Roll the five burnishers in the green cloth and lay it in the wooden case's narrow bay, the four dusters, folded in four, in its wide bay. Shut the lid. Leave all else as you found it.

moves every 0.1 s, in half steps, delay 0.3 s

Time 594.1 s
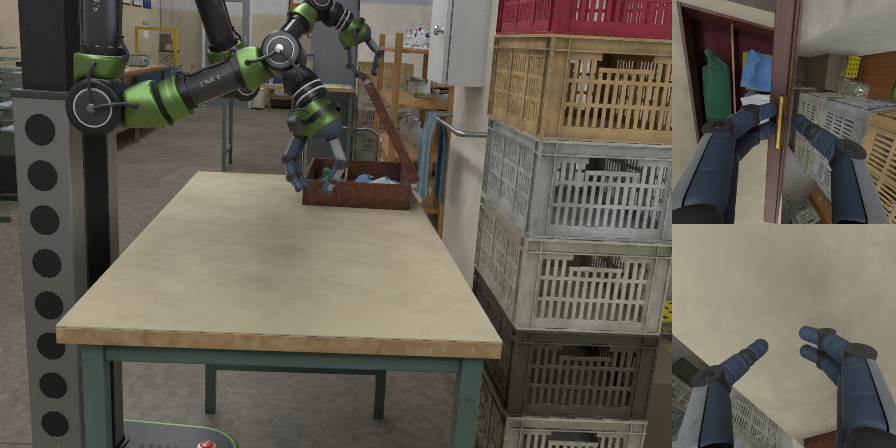C514 R492565574500600500409500543034t500474645i512525647m488525646e394535583 L520524776541590516591459496016t500517646i512484647m488485647e432531714

L436546499504498480500
L439546500504498480500
L442548499502498480500
L445548500502498480500
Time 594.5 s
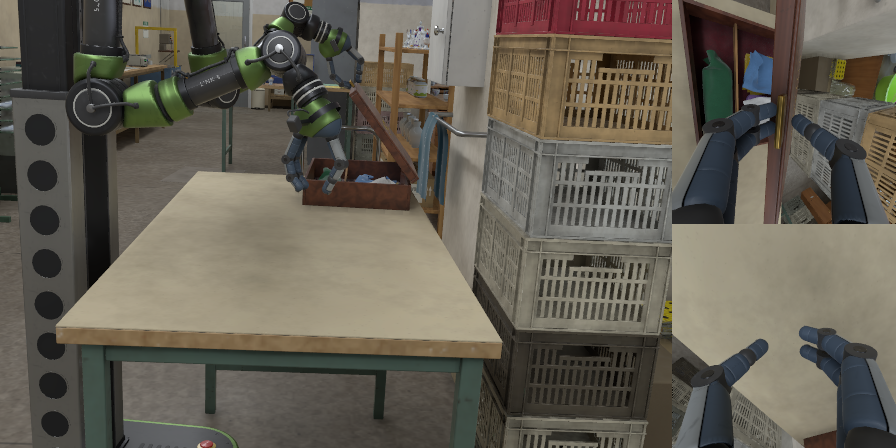C514 R492565574500600500409500543034t500474645i512525647m488525646e394535583 L510530776551584517586449496016t500517646i512484647m488485647e421534704

L449548500502496480500
L453546499502498482500
L460544499503498484500i500501500
L464538500502498487500
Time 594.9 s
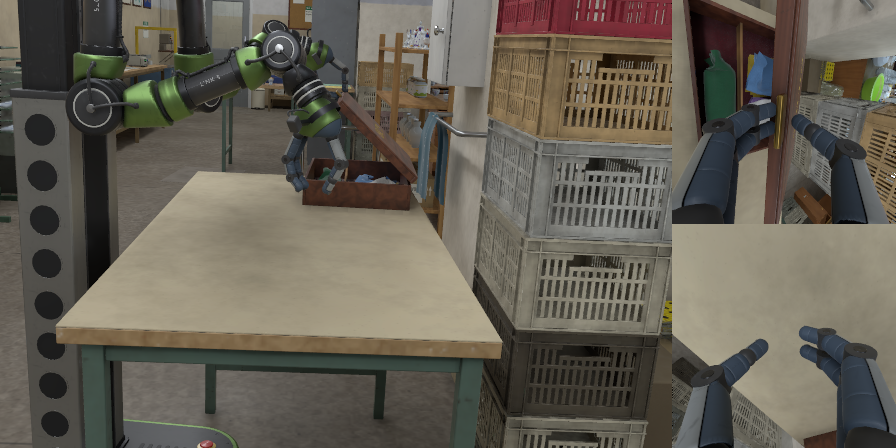C514 R492565574500600500409500543034t500474645i512525647m488525646e394535583 L501538776560578519580440497016t500517646i512484647m488485647e413535695

L475528500501498489500
L485516499
Li500502499
L496502499
